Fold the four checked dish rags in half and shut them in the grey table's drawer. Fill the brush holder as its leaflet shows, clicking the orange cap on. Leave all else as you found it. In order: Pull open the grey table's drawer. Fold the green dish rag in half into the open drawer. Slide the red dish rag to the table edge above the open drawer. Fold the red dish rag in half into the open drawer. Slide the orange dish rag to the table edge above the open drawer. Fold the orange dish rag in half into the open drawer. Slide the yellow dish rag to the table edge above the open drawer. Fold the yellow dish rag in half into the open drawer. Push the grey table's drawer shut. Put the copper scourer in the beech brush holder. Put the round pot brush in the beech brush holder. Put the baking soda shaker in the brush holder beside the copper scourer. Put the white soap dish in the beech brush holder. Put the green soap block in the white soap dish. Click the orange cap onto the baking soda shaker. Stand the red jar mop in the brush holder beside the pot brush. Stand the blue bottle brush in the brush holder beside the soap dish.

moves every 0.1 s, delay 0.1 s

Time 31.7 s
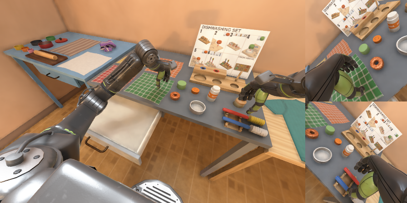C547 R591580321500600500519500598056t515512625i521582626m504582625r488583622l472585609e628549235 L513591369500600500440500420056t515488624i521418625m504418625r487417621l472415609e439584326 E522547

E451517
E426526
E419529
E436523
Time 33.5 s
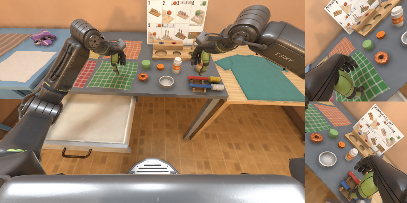C554 R546578351500600500481500598056t515512625i521582626m504582625r488583622l472585609e612547285 L456589366499600500475500403056t515488624i521418625m504418625r487417621l472415609e403582299 E500554

B498557496
B498561496
B498565496
B498567495
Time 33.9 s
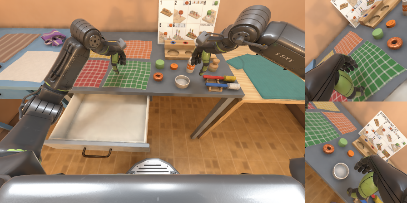C555 R549575350500600500481500598056t515512625i521582626m504582625r488583622l472585609e615544284 L458586365499600500475500403056t515488624i521418625m504418625r487417621l472415609e405579297 E500554

B498568495
B498567496
B498565496
B498560496
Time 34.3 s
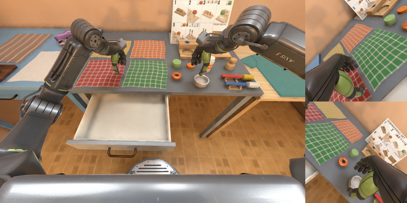C555 R545578351500600500480500598056t515512625i521582626m504582625r488583622l472585609e613547285 L455589365500600500476500403056t515488624i521418625m504418625r487417621l472415609e403582297 E500554

B498555496
B498549497
B499543497
B499535498
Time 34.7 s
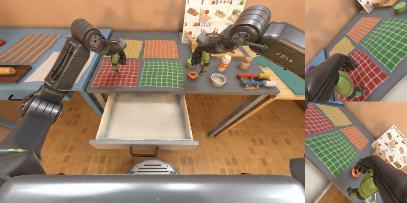C554 R546576353500600500480500598056t515512625i521582626m504582625r488583622l472585609e614545287 L456587367500600500476500403056t515488624i521418625m504418625r487417621l472415609e405580299 E500554

B499526498
B499517499
hold
hold
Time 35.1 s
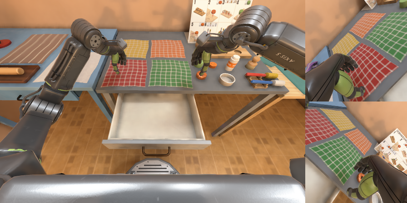C555 R548576352500600500480500598056t515512625i521582626m504582625r488583622l472585609e616546286 L458588366500600500476500403056t515488624i521418625m504418625r487417621l472415609e406581298 E500554

hold
hold
hold
hold
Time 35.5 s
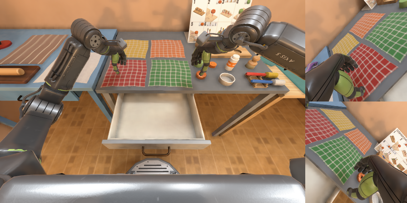C555 R550580354500600500480500598056t515512625i521582626m504582625r488583622l472585609e616549288 L460591368499600500476500403056t515488624i521418625m504418625r487417621l472415609e407584300 E500554

hold
hold
hold
R503500506 L511499503
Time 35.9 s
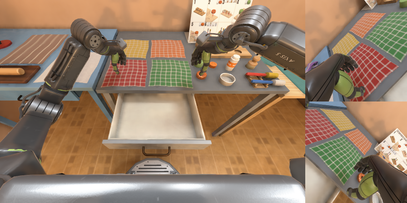C555 R548577352500600500480500598056t515512625i521582626m504582625r488583622l472585609e615546286 L458588366499600500476500403056t515488624i521418625m504418625r487417621l472415609e406581298 E500554

R506502513500501500500 L523499508
R509505520500502500500 L533500512
R510507525500502500500 L540501515
R509511527500502500500 L543503517
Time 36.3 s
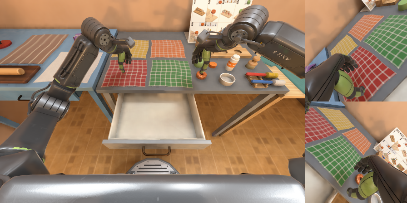C555 R552580356500600500482500598056t515512625i521582626m504582625r488583622l472585609e615548286 L468590369500600500475500403056t515488624i521418625m504418625r487417621l472415609e414582302 E500554

R507514528501502500500 L545504518
R505517528501503500500 L541507517
R503520526501503500500 L537508517
R501522525501503499500 L532510517501501499500
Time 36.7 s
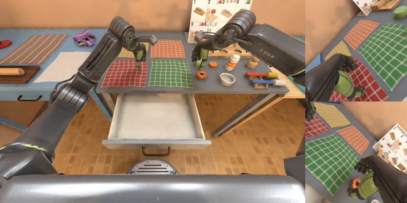C555 R554584369500600499485500599056t515512625i521582626m504582625r488583622l472585609e610549291 L485591377499600500476499403056t515488624i521418625m504418625r487417621l472415609e428577309 E500554

R500523523 L528511517
R499524521501502500500 L523513516
R498526520500502500500 L519515515
R495526517500502500500 L513520513
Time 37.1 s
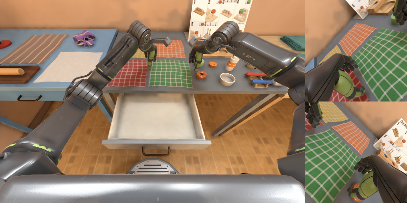C555 R554595380500600500488500599056t515512625i521582626m504582625r488583622l472585609e605553296 L498596385500600500475500403056t515488624i521418625m504418625r487417621l472415609e441575311 E500554

R492526513501501500500 L509524511
R491524509 L505524509
R492519506 L503520506
R495510503 L501511502
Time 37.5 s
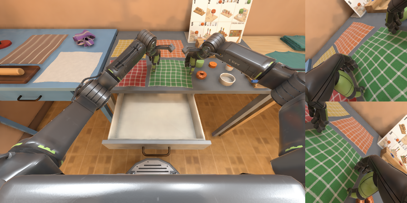C555 R552606386500600500489500599056t515512625i521582626m504582625r488583622l472585609e599558300 L502606390500600500475500403056t515488624i521418625m504418625r487417621l472415609e447576310 E500554

hold
hold
hold
hold
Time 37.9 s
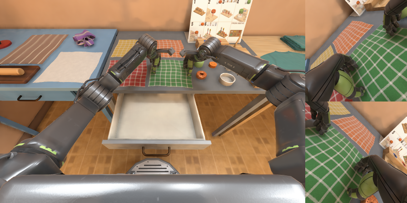C555 R550609387500600500490500599056t515512625i521582626m504582625r488583622l472585609e598560301 L503609391500600500474500403056t515488624i521418625m504418625r487417621l472415609e448577310 E500554

hold
R499498499 L498498500
hold
hold
hold
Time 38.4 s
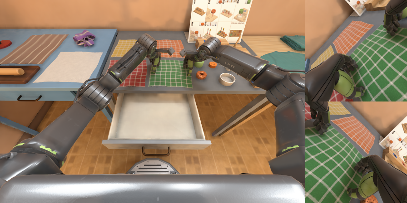C555 R551609388500600500490500599056t515512625i521582626m504582625r488583622l472585609e598560301 L503609391500600500475500403056t515488624i521418625m504418625r487417621l472415609e448577310 E500554

L499500499
R499500499 L499501499
R499502499 L499502498
R499503499 L499502498
R499502499 L499502499
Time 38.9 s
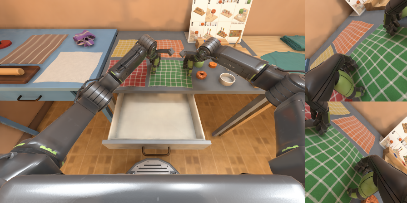C555 R551610388500600500490500599056t515512625i521582626m504582625r488583622l472585609e598560301 L503610391500600500475500403056t515488624i521418625m504418625r487417621l472415609e448577310 E500554

R499502498 L499502499
R499502498 L499502499
R499503499 L499502499
L499502499
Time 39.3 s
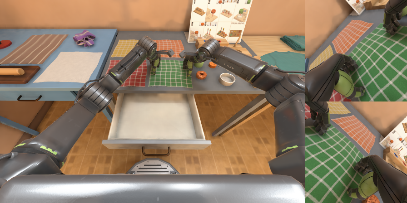C555 R550611388500600500490500599056t515512624i521582626m504582625r488583622l472585609e598560301 L503611391500600500475500403056t515488624i521418625m504418625r487417621l472415609e448578310 E500554

R499504498 L499503499
L499503500
Ri500501500 L499503499
R499503499
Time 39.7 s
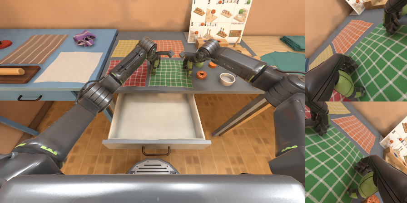C555 R552613387500600501490499600056t515512624i521582626m504583625r488583622l472585609e599562300 L504614391500600501474501403056t515489624i521418625m504418625r487417621l472415609e449580310 E500554

Lt501500501m501499501
Ri500501499
hold
L499504499
Lm500498500
Ri500499501
Rt500505500i500494501m500495500r500495500l500493500 Lt500496500i500505500m500505500r500505500l500505500
R499504498 L499503499m500505500
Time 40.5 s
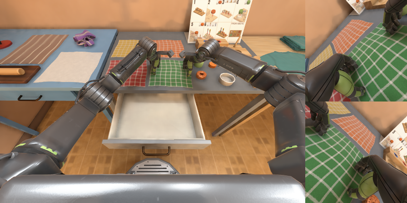C555 R552613387500600500490500600056t515511624i521583625m504582625r488583622l472585609e599562300 L504614391500600500474500403056t515489625i521418625m504418625r487417621l472415609e449579310 E500554

Ri500495500r500495500l500494500 Li500505500r500505500l500505500
Ri500495500m500495500r500495500l500494500 Li500505501m500505500r500505500l500505500
Ri500495500m500495500r500495500l500494500 Lm500505500r500505500l500505500
R500503499t501500500i500494500m500495500r500495500l500494500 Lt500500499i500505500m500505500r500505500l500505500
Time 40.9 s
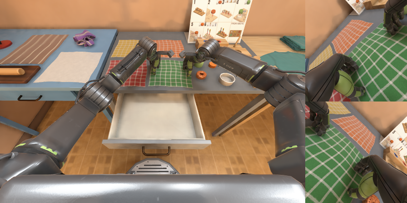C555 R552613387500600501490499600052t514512624i521578626m504579625r488577622l472577609e599562300 L504614391500600501474500403051t515489625i521424625m504421625r487424621l472422609e450579310 E500554

Rm500495500r500494500l500494500 Li500507500m500505500r500505500l500505500
Ri500493500m500495500r500495500l500495500 Lm500506500r500504500l500505500
R500504497m500495500r500494500l501495500 Li500507499r500504500l500505500
Ri500492499m500494500r500494500l501495500 Li500504499m500506499r500504500l500505500
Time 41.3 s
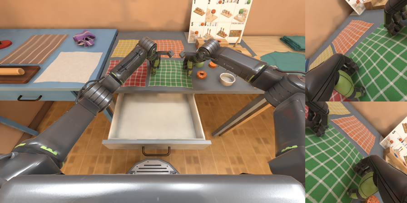C555 R550611388500600501489499599050t515510624i521576626m504575626r488570622l472569609e598560301 L503612392500600501474501403048t515489624i521427626m504426626r487430621l473429609e448578310 E500554

R500504497i500497499m500494500r500494500l500495500 Lm500506500r500504500l500505500
Rt500503500i500497499m500498499r500500499l500501500 Lt500500501r500504500l500505500
Rt501521497i500491498m500493498r500501500l500504500 Li500502500m500505500r500504500l500505500
Rt503537491i499482495m500489496 Lm500506500r500504500l500505500
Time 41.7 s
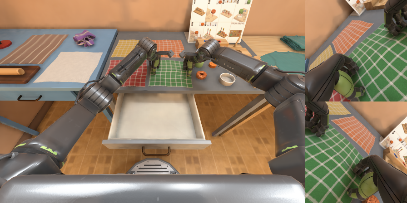C555 R550611388500600501489499599046t515511624i521571625m504573626r488563622l472564609e598560301 L503612392500600502474502403044t515488624i521428626m504432626r487435621l473435609e448578310 E500554

Rt505549483i499477492m500486496l500501500 Lr500504500l500505500
R499502500t504538484i499481493m500487497r500495500l500495500 Lm500506500r500504500l500505500
R499501499t502521490i500484495m501489498r500493500l500492500 Lt501479497i499510498m500505498r501500500l500497500
Rt503518491i500481494m501492499r500492500l500492500 Lt503462490i499519494m500509496r500499500
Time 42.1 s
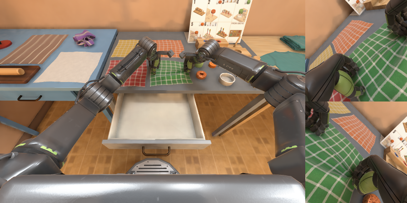C555 R552613387500600500490500600000t517546617i520557622m504558622r488564622l472566609e599562300 L504613391500600501474501404041t515488625i521429626m504435626r487440621l472442609e449579310 E500554

Rt503520489i499479492m500493498r500493500l500493500 Lt505452481i499526491m500515494r500501500l500498500
Rt502523487i497478491m500493498r500493500l500493500 L499502498t504466484i500520492m501514495r500504500l500503500
Rt502519489i495479491m500492498r500494500l500494500 Lt503477489i500517494m501510497r500506500l500506500
Rt503520488i497478490r500495499l500495500 L499501499t503476488i498519493m500509498r500506500l500506500
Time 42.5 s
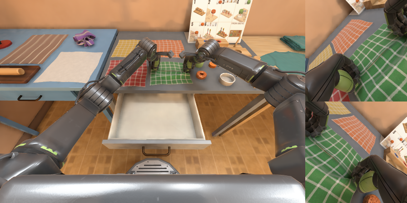C555 R550611388499600501489499599000t517550617i522553624m504551621r487554622l472556609e598561301 L503613392500600501475501403000t517457619i521443622m504447622r487441621l473439609e448578310 E500554

R502504499t504522487i498477489m501492497r500496499l500496500 L500502499t503476486i496520492m500510497r500506500l500506500
Rt505521488i497477489m501493498r500496500l501497500 L500503498t503474485i493520492m500511496r500506500l500506500
Rt505522487m500492497r500498500 Lt503473484i493520492m501511496r500505500l500505500
Rt500491507i499497500m499501503 Lt504472483i495522490m502511496r500504500l500504500
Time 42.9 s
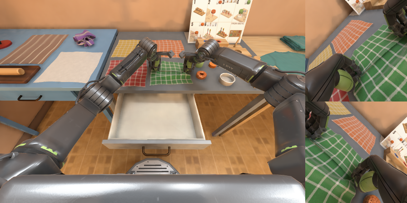C555 R551613387499600501490499599000t515550617i522551625m505548622r487548622l472550609e599562300 L505614391500600501474501404000t516456620i524446624m503451623r487449622l472447609e450580310 E500554

Ri499496500m500500503 Lt505470482i495523489m503512495
R499499500500500500500t501493505m501499502 L499499500500500500500t505469482i496524489
Rt501497503 Lt505468482i496525489m503512494
Rt501498502i499494498 Li497525488m503512494
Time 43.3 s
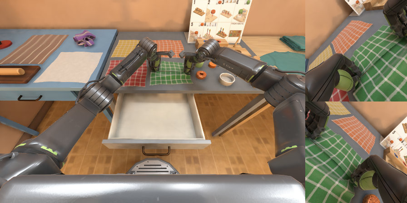C555 R551612387499600501490499599000t514547622i522552626m504547625r487547621l473549609e599562300 L505614391501600501474501404000t516453619i522448625m503454624r487453622l472451609e450580310 E500554

Rt501500501 L498501498t505472482i497526487
Rt501502501 Lt505471482
Rt502505499i499493498m501499500 Lt505470481
Rt504521489i498483493m501494497 Li496526486
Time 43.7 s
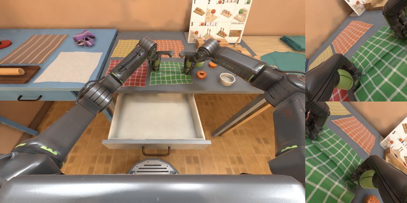C555 R550610388499600501489499599000t514546624i522552626m504546625r487547621l473549609e597560301 L504611392501600501474501403000t516453620i522449626m504454625r487453622l472451609e448578310 E500554

Rt506538478i496473487m501490494
Rt508542473i498470484m501488493
hold
hold
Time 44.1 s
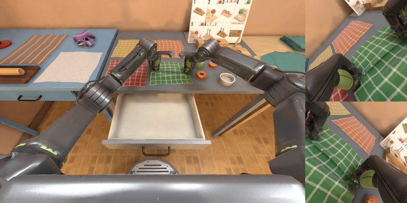C555 R550611388499600501489499599000t514548624i521551626m505546625r487547621l473549609e597560301 L504611392501600501474501403000t516453620i522449626m504454625r487453622l472451609e448578310 E500554

Rt507540474
R499499499 L498501499
R499497499 L498498499
R499493499 L498495499
R499489499 L499491499
R499486498i495472485 L499487499
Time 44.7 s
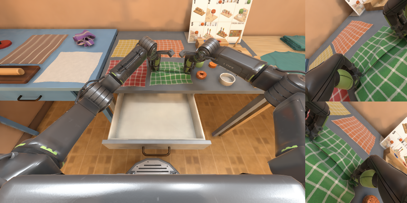C555 R550610388499600501489499599000t514549623i522551626m505546625r487547621l473549609e598560301 L503611392500600501474501403000t515452620i522450626m504454625r487453622l472451609e448578310 E500554

R499485498 L499485498
R499487499 L499487498
R499491499t501493501i498500499m499504500r500504500l500504500 L499491499
R499495499 L500494499
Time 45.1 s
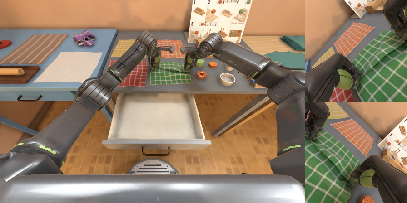C555 R550605388499600501489499599000t514550623i523551626m505546625r487547621l473549609e598558301 L503606391500600501474501403000t515452620i522450626m504454625r487453622l472451609e448576311 E500554

R499497499i498498499
Rt503520490i498484494m500497498
Rt503522489i499483493
Rt501510495i499489496m500499500
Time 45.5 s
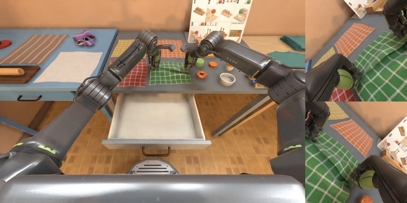C555 R550604388499600501489499599000t515548622i521554626m504548624r487551621l473553609e598557301 L504605391500600501474501403000t515452620i522450626m504454625r487453622l472451609e448575311 E500554

Rt500499500i498496499m500502501
Rt499493502i497501501m500502501
Rt500494501i499500500
Rt499493501i499500500m500502501
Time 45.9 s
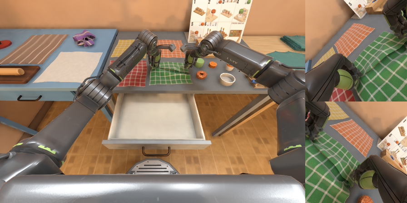C555 R550603388499600501489499599000t514550621i523552626m503549625r487551621l473553609e598557301 L504605391500600501474501403000t515452620i522450626m504454625r487453622l472451609e448575311 E500554

Rt499495501
Rt499496500i500499500
Ri501501500m499502501
Rt498490502i501509502m499500498r500499499
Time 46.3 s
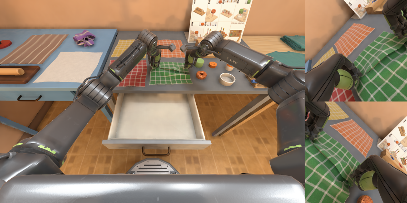C555 R550604388499600501489499599000t514548620i523551626m503548624r487551621l473553609e598557301 L504605391500600501474501403000t515452620i522450626m504454625r487453622l472451609e448575311 E500554

Rt497474505i501527503m501493485r502490490l503495497
Rt495453504i498543500m502492467r503483470l508485483
Rt496455501i494543495m501497461r502489455l508483464
Rt501466497i494528494m500503472r500502461l502494461
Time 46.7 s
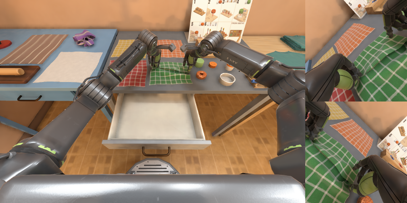C555 R550604388499600501489499599035t511514625i523587629m504539597r490535598l479541597e598557301 L504605391500600501474501403000t515452620i522450626m504454625r487453622l472451609e448575311 E500554

Rt503483498i495512496r500506479l499503472
Rt502490499m500501496r500503493l499503487
Rt501496500m501501496r500501497l500501496
Rt501498499i499500500l500500498
